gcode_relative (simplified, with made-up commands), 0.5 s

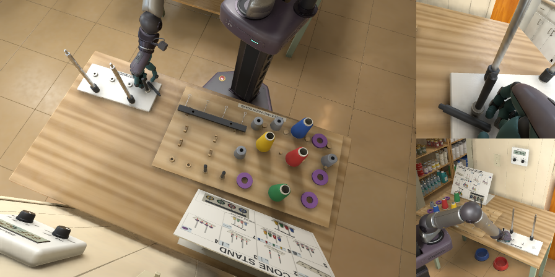R 498 -163 16, 5 32 -95, 99 -15 0, 11, tips 17 29 107, 18 65 107, 6 44 74, -10 40 66, -22 39 59. Base. Camera 764 361 871, -27 -20 -94, -65 76 2

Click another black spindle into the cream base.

G91 G1 X0.3 Y0.8 Z-6.3 A0.0 B0.0 C0.0 S10.7
